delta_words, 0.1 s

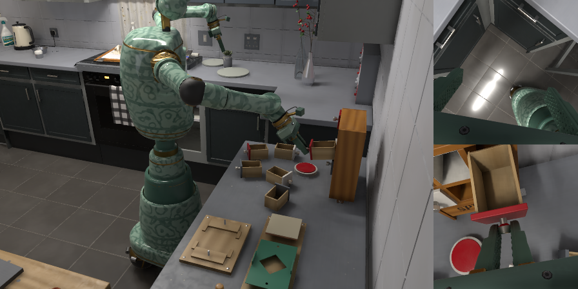R 311 641 1193, 63 74 -23, -34 0 -94, 14. L 23 480 2138, 34 94 1, 6 -1 -100, 110. Base. Camera 807, -1 46 89, 100 2 0

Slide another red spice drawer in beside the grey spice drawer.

R right 10 up 6 near 4 tipaway 1 tipleft 3 close 14 L right 0 B500500500
